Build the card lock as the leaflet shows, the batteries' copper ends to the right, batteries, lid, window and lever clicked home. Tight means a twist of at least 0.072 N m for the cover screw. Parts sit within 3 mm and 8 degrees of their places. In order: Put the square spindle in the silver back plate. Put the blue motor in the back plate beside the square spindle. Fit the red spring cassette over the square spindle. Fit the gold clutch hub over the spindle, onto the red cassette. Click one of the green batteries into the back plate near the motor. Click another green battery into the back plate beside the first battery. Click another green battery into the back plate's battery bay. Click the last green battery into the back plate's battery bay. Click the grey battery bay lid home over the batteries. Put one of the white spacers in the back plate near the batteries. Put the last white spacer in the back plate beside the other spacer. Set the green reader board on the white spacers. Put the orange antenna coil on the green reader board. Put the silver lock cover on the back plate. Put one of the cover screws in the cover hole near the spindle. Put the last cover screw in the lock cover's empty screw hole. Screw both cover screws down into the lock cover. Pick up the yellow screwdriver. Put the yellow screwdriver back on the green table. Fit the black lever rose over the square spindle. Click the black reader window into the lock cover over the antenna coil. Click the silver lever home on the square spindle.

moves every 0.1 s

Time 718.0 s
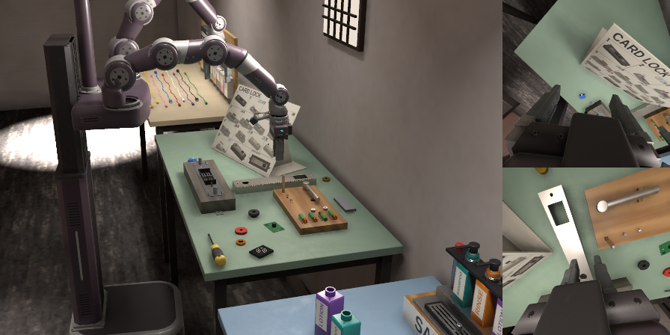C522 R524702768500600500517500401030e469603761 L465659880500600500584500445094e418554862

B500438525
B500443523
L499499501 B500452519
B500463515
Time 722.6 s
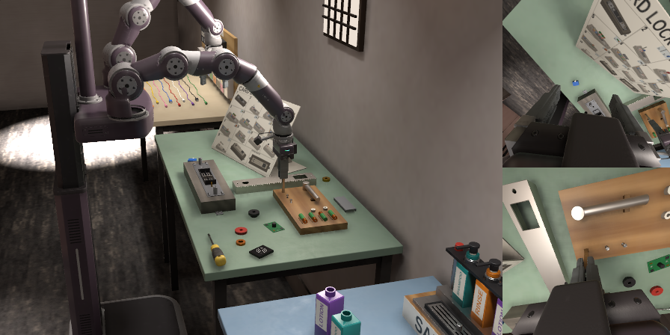C522 R527715755501600500525500403007e477610742 L463659861500600499588500452094e418555836

R498486500
R497487501
R494489503
R490490504
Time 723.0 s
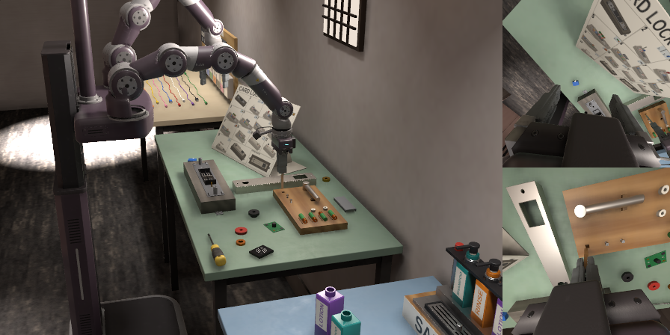C522 R526710756501600500525500403007e476605742 L463659861500600499588500452094e418555836

R486490507
R479491512500500501500
R468491519
R457491525
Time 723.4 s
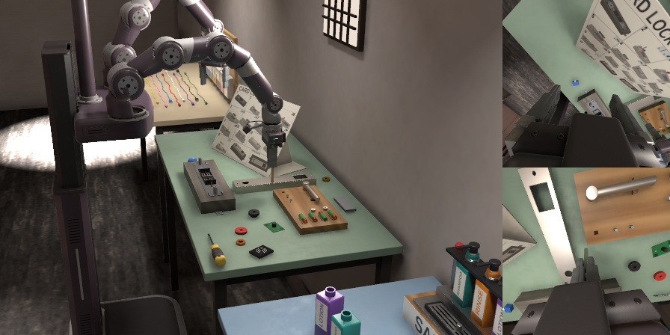C522 R515706762501600499525499403007e473598746 L463659861500600500588500452094e418555836

R450492530
R446494532
R444494532501500501500
R444494533
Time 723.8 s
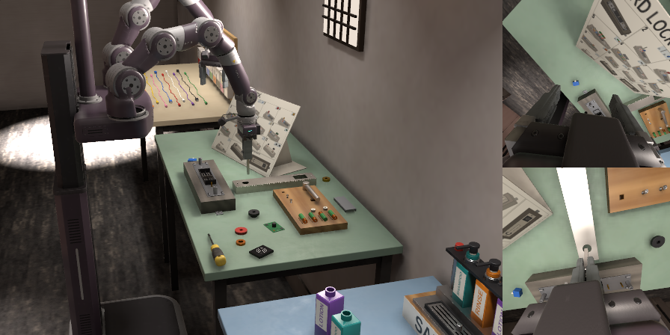C522 R493703775501600500525499403007e463587756 L463659861500600499588500452094e418555836

R444494533
R444495533
R444495532
R445495532
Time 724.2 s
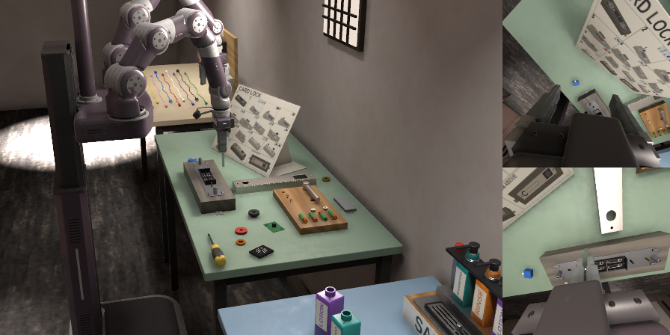C522 R469701789501600499525499403007e449582767 L463659862500600499588500452094e418555836

R448498530
R454501527
R467507518
R482510510
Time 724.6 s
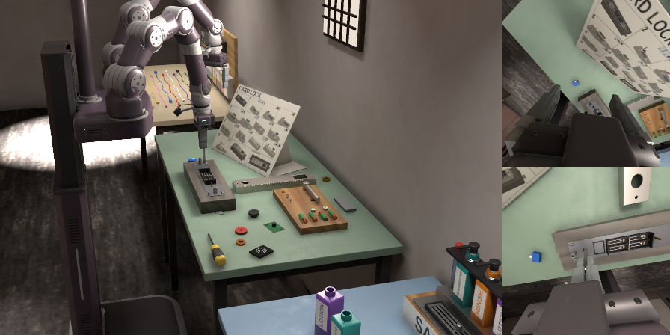C522 R453703799501600499525499403007e438581776 L463659862500600499588500452094e418555836

R492508504
hold
hold
hold
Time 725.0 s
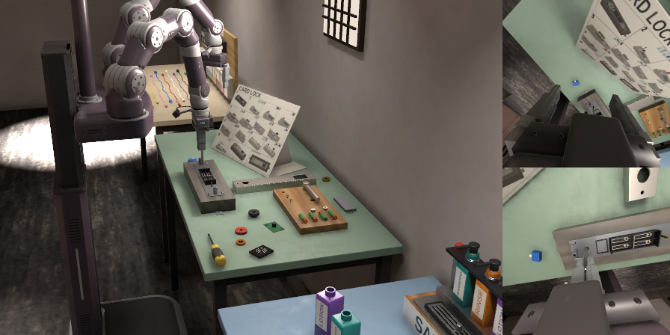C522 R452704799500600500525500403007e437583777 L463659861500600499588500452094e418555836

hold
R499501498
R499503497
R499504497501500501500
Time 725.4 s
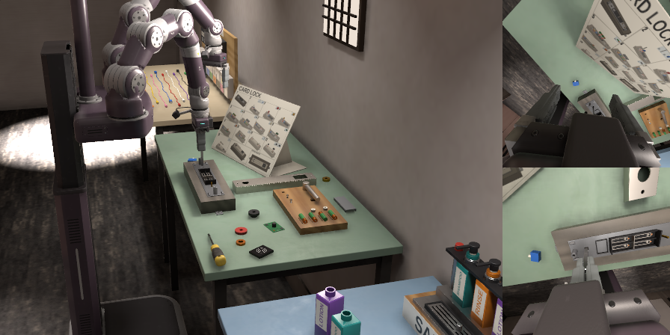C522 R452705799500600500525500403007e438583777 L463659862500600499588500452094e418555836

R499504498
R499503498
R499503499
R499503499
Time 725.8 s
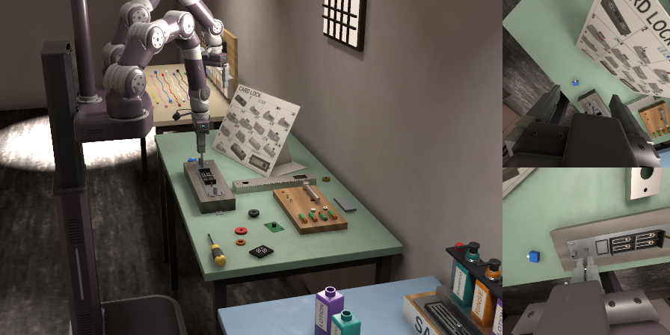C522 R452707799499600500525500403007e438585778 L463659862500600499588500452094e418555836

R499503499
R499503499
R499504499
R499505499
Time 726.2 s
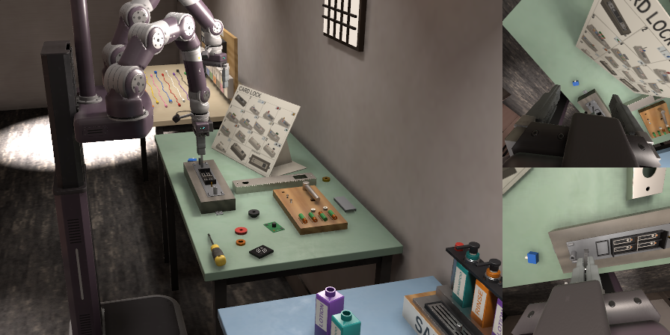C522 R452709799499600500525500403007e439586778 L463659861500600499588500452094e418555836

R499505499
R499504499
R499504499
R500505499
